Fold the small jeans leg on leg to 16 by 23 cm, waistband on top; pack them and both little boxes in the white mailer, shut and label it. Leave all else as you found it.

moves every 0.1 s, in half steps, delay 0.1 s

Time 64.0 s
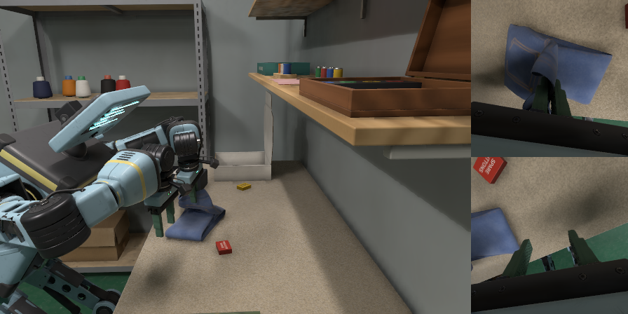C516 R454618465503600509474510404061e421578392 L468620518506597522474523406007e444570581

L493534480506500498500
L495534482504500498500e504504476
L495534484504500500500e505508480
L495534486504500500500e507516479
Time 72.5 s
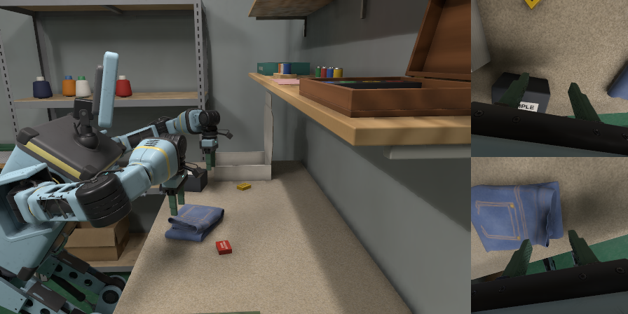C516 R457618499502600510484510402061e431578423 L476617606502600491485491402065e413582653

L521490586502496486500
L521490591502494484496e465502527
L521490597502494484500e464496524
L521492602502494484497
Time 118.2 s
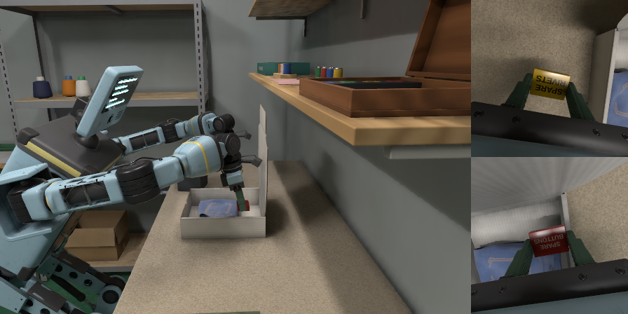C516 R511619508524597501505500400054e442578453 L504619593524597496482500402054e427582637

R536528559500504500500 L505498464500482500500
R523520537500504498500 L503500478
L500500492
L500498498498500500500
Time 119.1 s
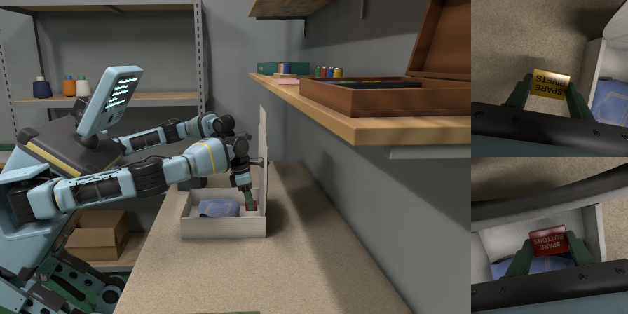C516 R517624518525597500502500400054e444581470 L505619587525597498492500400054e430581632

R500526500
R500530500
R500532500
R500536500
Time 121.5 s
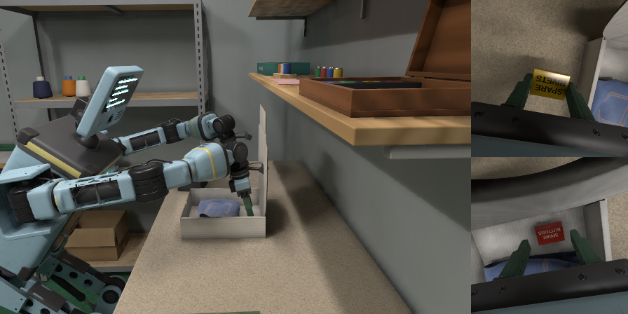C516 R516626517525597500502500400066e444583468 L505619587525597498492500400054e430581632

R492470494
hold
R502500500
hold
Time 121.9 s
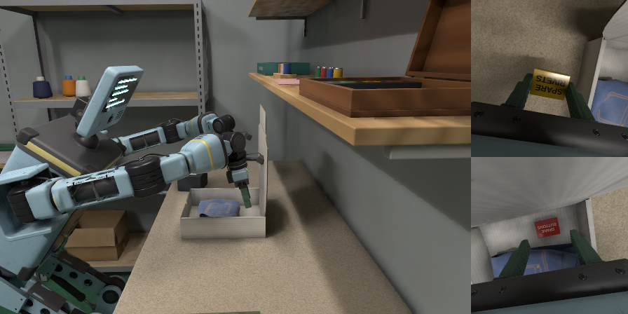C516 R515619516525597500502500400066e443579466 L505619587525597498492500400054e430581632

hold
R484496487506508504500 L500500490500498500500
R471492473512516508503 L501500478
R467488465514518508500 L501500472500498500500
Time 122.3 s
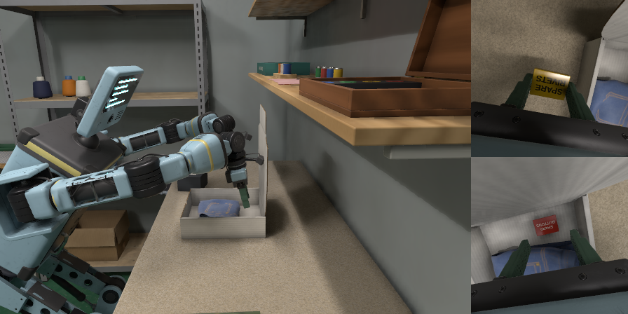C516 R512619515523597502498503400067e443579464 L505619586525597498493500400054e430581631

R469488467514518510495 L503500472500496500500e509492482
R469488471514518510500 L503500474e511492480
R471488469516520511500 L505500474500498500500e511496480
R473488465516520513500 L505502470500496500500e511498476
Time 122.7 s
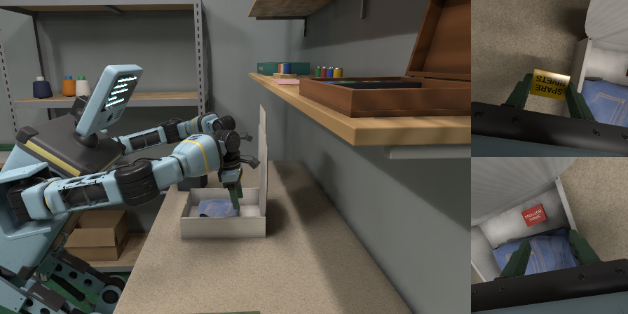C516 R505616507517598510483513402064e442578451 L505619580525597499495500400054e432580627

R475482465516520513500 L507500468
R475482465516522511500 L507500468500498500500
R477482463516522511497 L509500468500498500500
R479480459518522513507 L513500460500498500500
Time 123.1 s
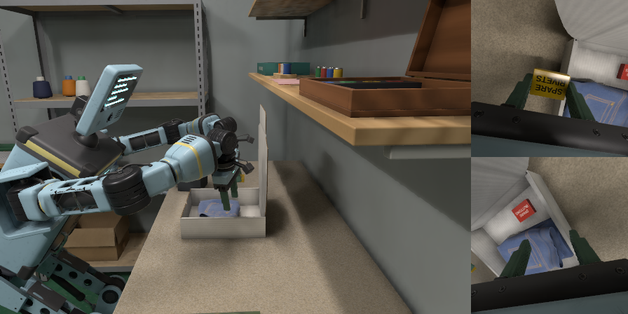C516 R500612500512597520466523409063e439579440 L507619573524597499497500400054e435580621

R481478455518524513500 L516502454500498500500
R482476449518526513500 L518504451500498498500
R482474447518526515497 L518504451500498498500
R484472447520526515507 L518504449500498500500
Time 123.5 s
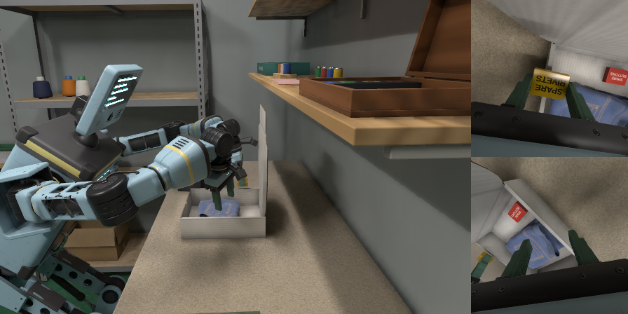C516 R495607489508595532447531421061e435580428 L511619563525597500499500400054e438580612

R486472447520526515500 L518506447500498500500
R488472450520526515500 L516506451500496498500
R491470456520526513500 L515506456
R495470466520526513500 L513508466500498500500
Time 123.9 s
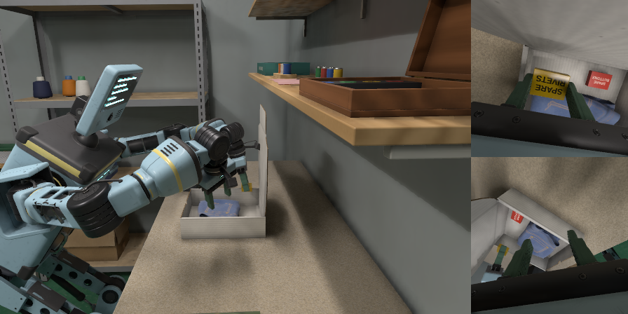C516 R492601478505589545429535439058e429581418 L514621552525597500501500400054e440581599

R499472474522528515497 L509510474500498500500
R503474482522528515507e483496481 L505512484
R506474490520528515500 L502512492e500498494
R508472496520528513500 L502512498
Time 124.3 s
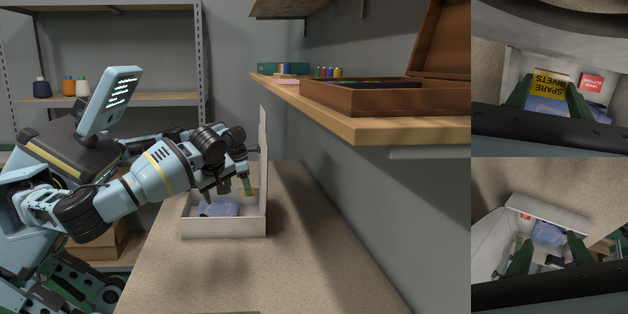C516 R492595473507582557415535461055e424581413 L516624547525597500502500400054e441582591

R510472498520526513500 L502508500
R516480499520526515500 L500520498
R520480501520526513503 L502518498
R520480503518524511500 L502520498
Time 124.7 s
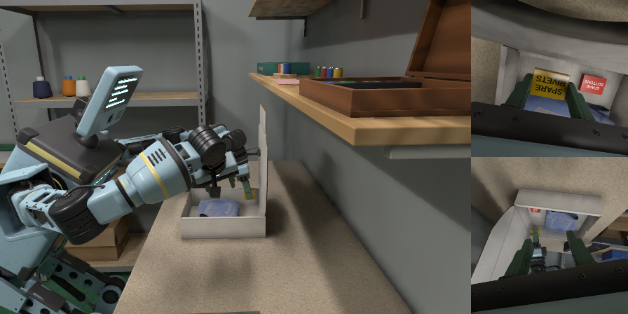C516 R495589472512573567406530484058e423581411 L516626546525597500502500400054e441583591

R524478501518524511495 L500520500
R526480505518524513500 L500522500
R528482507516522513500 L502522500
R530482507516522511500 L502522498
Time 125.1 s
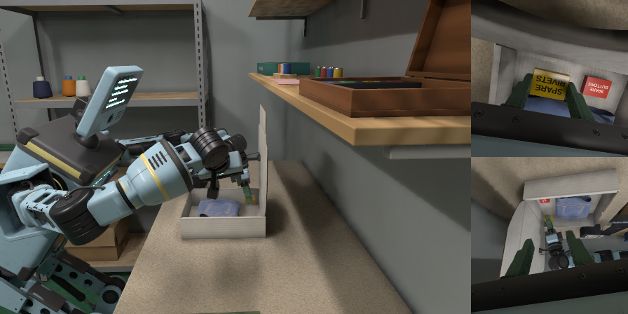C516 R500585473518565574402521505053e423582411 L516631546525597500502500400054e441585591

R530484507516522509500 L500522498
R532486507516520509500 L500524500
R532484509514520510503 L500522500
R534484511514520510500 L500522500
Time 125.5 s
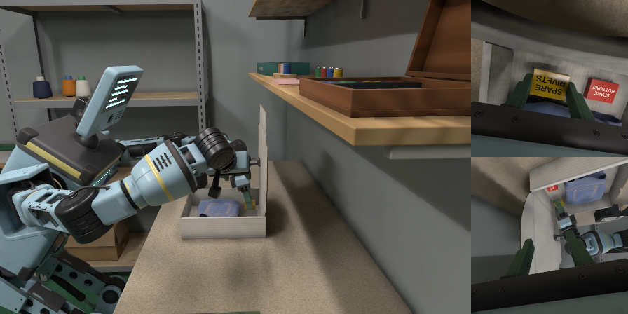C516 R507581474526557578403512523053e425582413 L517636546525597501502500400054e441588591

R536486511514518508495 L500522500
R538488511514518508500 L502524500
R536488511512518508500 L502522500
R522492507508512504500 L500512500
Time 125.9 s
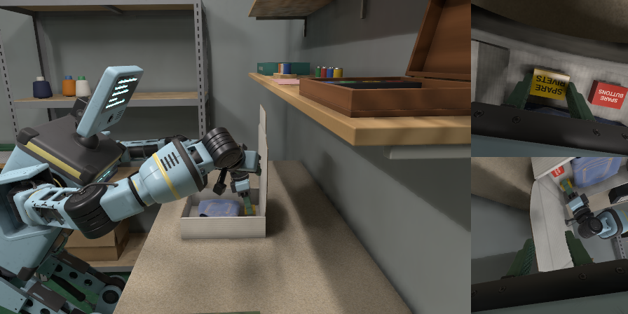C516 R515578477533551579407502537051e428581417 L517641546525597500502500400054e442591592

hold
hold
hold
hold
L500500500500500500514
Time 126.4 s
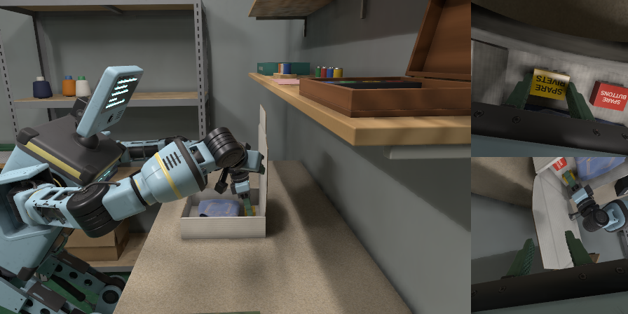C516 R517577477535550579409500540051e429581418 L517642546525597500502500400054e442591592

L500500500500500500512
hold
hold
hold
L500490498
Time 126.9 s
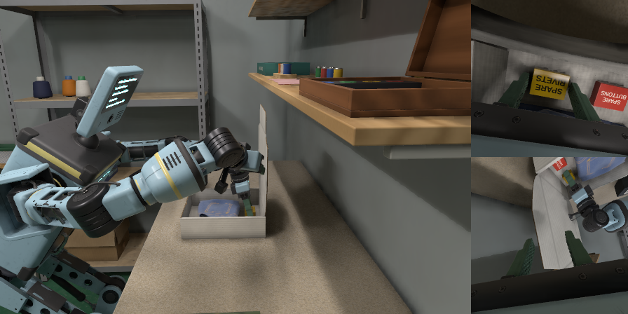C516 R517577477535550579409500540051e429581418 L517642546525597500502500400066e442591592

L500476498
L498450500
L494430502e496456498
R500500500 L488416508
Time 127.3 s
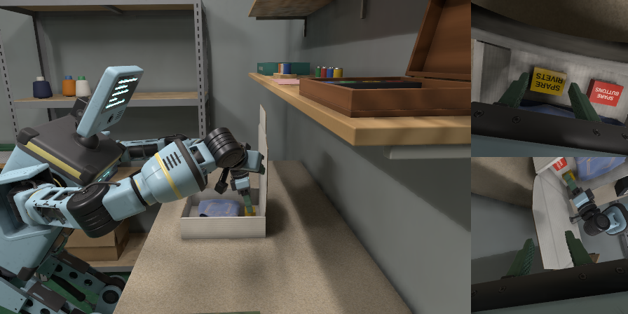C516 R517577477535550579409500540051e429581418 L517636546525597500502500400066e441589591

L484418513
L490448510
hold
hold
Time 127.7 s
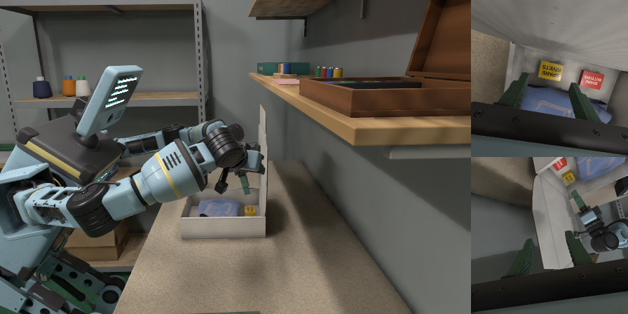C516 R516577477535550579408500540051e429581418 L514620548525597500502500400066e440580594

L500502500
hold
L498498502500500500503
L488492514496508496500
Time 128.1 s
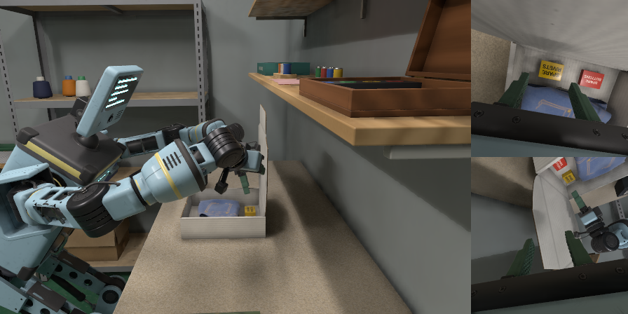C516 R517577477535550579409500540051e429581418 L514620548525597500502500400066e440580593

L473482527494516490495
L467478535492518488500
L467476533490518488497
L471474535490520488500
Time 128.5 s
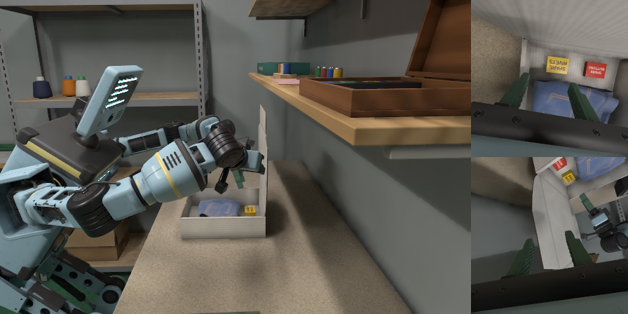C516 R517577478535550579408500540051e429581418 L508616553532594493491496401060e438579608

L475474537490522486500
L481470541490524486500e467502577
L484468546490524486500e466498571
L486462550491524484500
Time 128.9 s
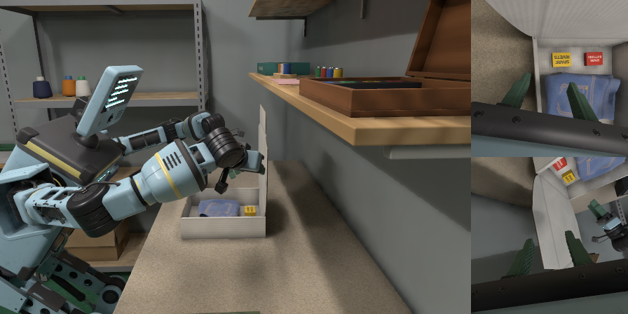C516 R517577477535550579408500540051e429581418 L503610562540589480473491404061e432580626

L488460556489526482496
L490460558489528482500
L492458556489528484495
L496456548489528484500
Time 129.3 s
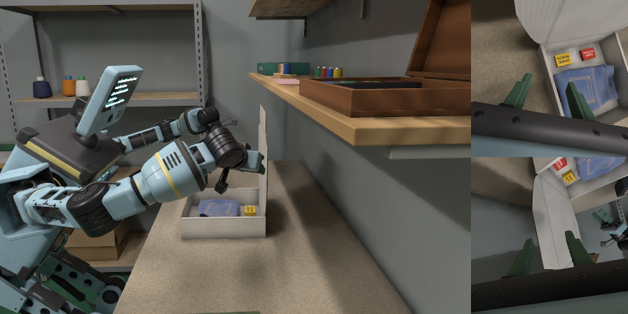C516 R517577477535550579408500540051e429581418 L501601574546581464453489413056e424582642

L501456538489528482500
L507460528489526482500
L513462518489526482500
L518464511491526484500
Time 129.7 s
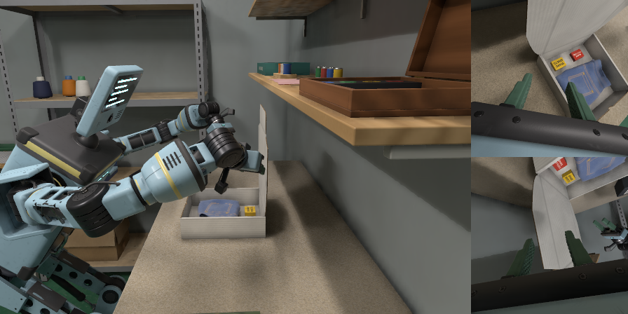C516 R517577477535550579409500540051e429581418 L501592582548571448434489426056e418586649

L522466509491524484496
L526468509491522484500
L528470511491522484500e512500486
L530472509490520486500
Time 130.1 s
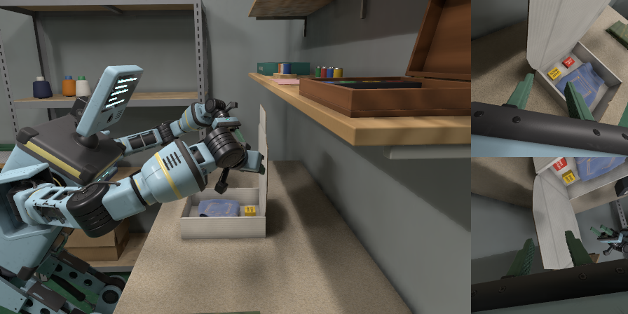C516 R517577477535550579409500540051e429581418 L506584584545561434420493440052e419588648

L532472509492520486500
L532474509492520488500
L528478507492516490503
L518488505496508492500
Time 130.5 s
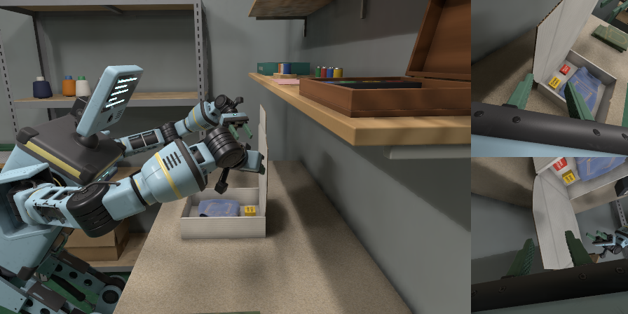C516 R517577477535550579409500540051e429581418 L513578586539552424412498453052e424587642

L506496502500502496495
hold
L500500500500500500500
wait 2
R514502508 L514502490
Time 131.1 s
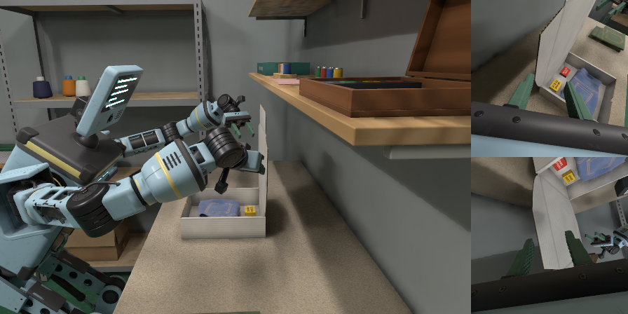C516 R517577477535550579409500540051e429581418 L514577587538550422410500456050e426586639

R529504519500500500505 L531506479500500500503
R535506527 L539508469
R535504531 L539508467
R533502535 L533504461
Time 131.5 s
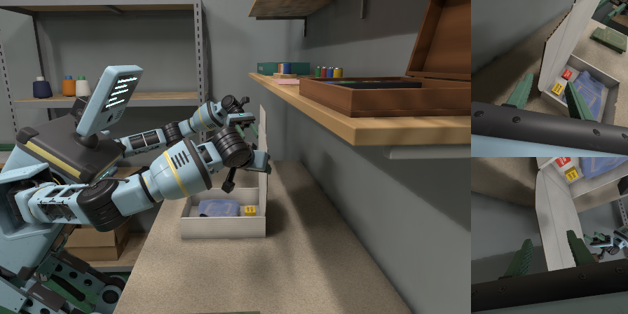C516 R522578481535550579408500540056e433580424 L520578583538550422410500456053e430585633

R531500541500500500496 L529502457
R527500543 L526500455
R521500545 L522500455500498500497
R515500543 L517500457500498500507
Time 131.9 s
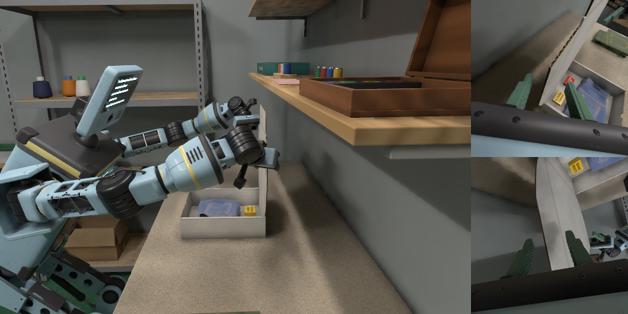C516 R528578490534550580408499540052e438578437 L526579573538550422410500456053e435582621

R511498538 L513500462
R505500524 L509500478
R502500508500500498503
hold
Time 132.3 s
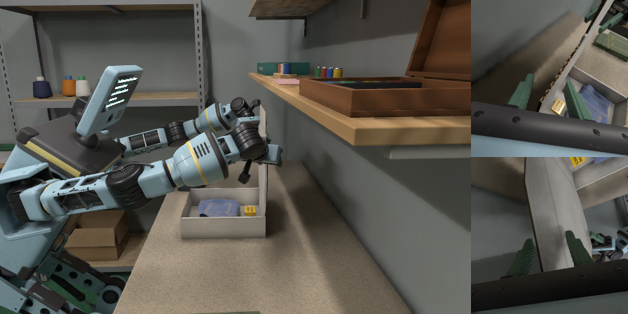C516 R531578497534550580408500540052e440577444 L530579566538550423410500456050e437580614

R500500500500500500495
hold
hold
hold
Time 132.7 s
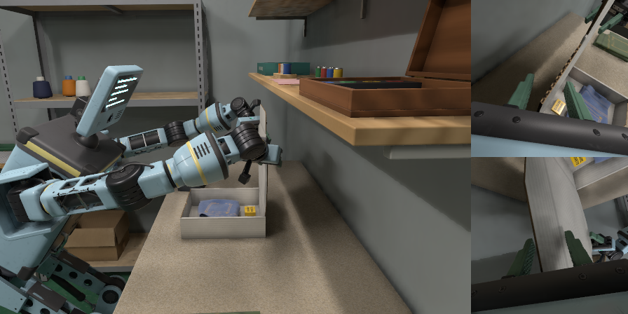C516 R531578497535550580408500540050e440578444 L530579566539550423411500455050e437580614

R494498500500500500495 L494500500500500500495
R488500500 L488500500
R486500498500504500495 L486500500500498500495
R484500499 L484500499500496500500e491508536
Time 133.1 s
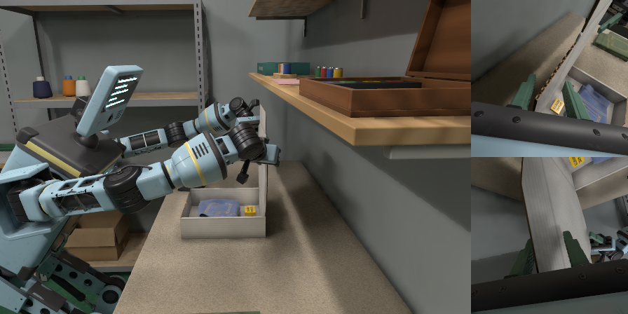C516 R529578497535550579409500540040e440578441 L528579566539550423411500455041e437582616

R484500499500506500495 L484500499500494500495e485510540
R486500500500510500500 L484500499500492500500e489506536
R490500500500512500495 L488500498500488500495
R492498500500516500500 L494498498500484500500
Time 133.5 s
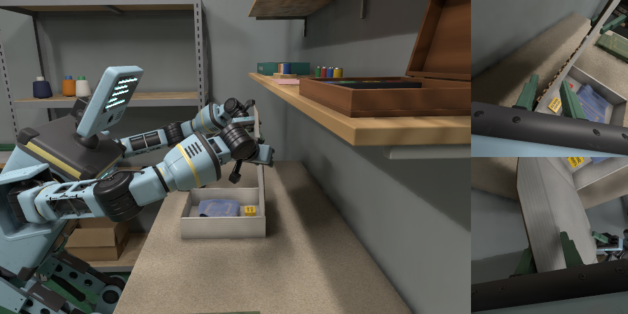C516 R526578497540550577411500546031e437579433 L525579566543550425413500450031e434584624

R494500502500522500495 L496502496500478500495
R496500504500526500500e481478471 L496500496500474500500
R496500506500528500495 L494500494500472500495
R496500508500530500500 L494500494498470500500
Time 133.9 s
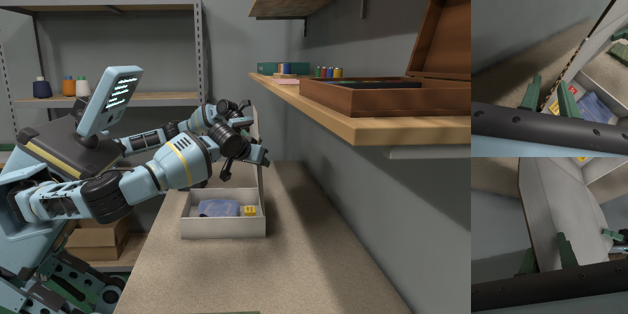C516 R525578497553550569420500561023e433577426 L524579565556551434424500436023e431584631

R496500508500532500495 L496500492500468500495
R496500508498534500500 L496500492500468500500
R498500508498532500495 L496500490500468500495
R498500510500532500500 L496500492500468500500
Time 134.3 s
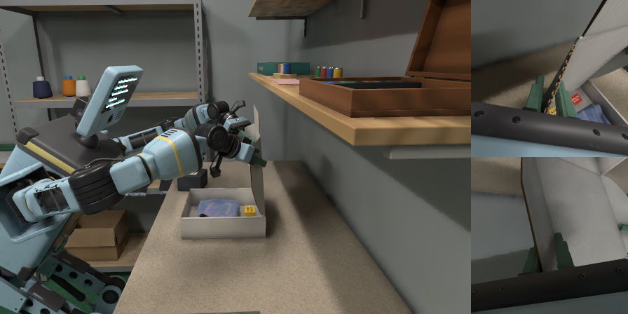C516 R524578498568550554437500578014e428570423 L523579565570550449441500419015e428581635

R498502508500532502496e496472514 L498500492500468500495e498472492
R498502508498532502500e503484518 L498500492500468500500
R498500508498534500500e509490522 L498500492502468500500
R500500508498534500500e513498524 L500500492502468500500
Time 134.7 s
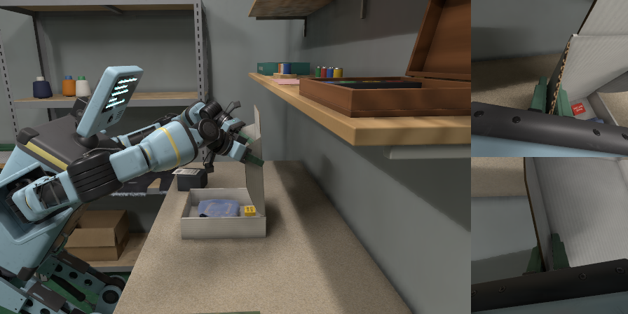C516 R524578499578550537458500591011e427565425 L522579564580550467462500408011e427576634

R500500508500532500500e513494528 L500498492500466500500
R500500508500532500500e511484534 L500500492500466500500
R500500508498534500503 L500498492502468500503
R500500508498534500500e515490543 L500498492502468500500
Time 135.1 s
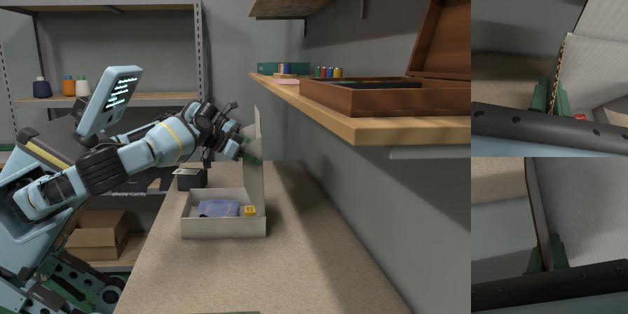C516 R523578500585550517481499598011e430563430 L522579562586550487485500401010e429572629

R500498506498532500496e519500543 L500498492500468500496
R500498506500530500500 L500498494500470500500
R500500506500526500496 L498498492500474500500
R500500506498524500505 L498498492500476500500
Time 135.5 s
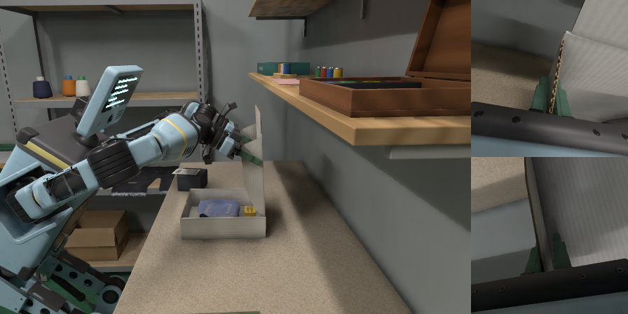C516 R523578501587550497503499600014e433562439 L522579562586550507508500400009e432569620

R502500506498522500500 L500500490502480500500
R502500510500518500500 L500500490502484500500
R500500510500512500500 L500500490500486500500
R500500510498508500500 L500500490500490500500
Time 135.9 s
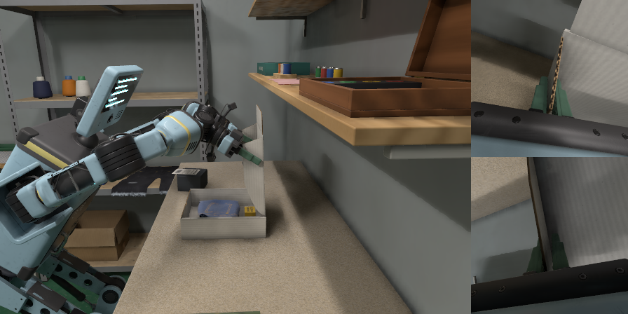C516 R524578501585550483519499598010e435560446 L522579562584550520523500403009e434567613

R498500508498504500500
hold
hold
R498500506500498500514 L496500494500502500513
R496500504500498502530 L494500496500502500531
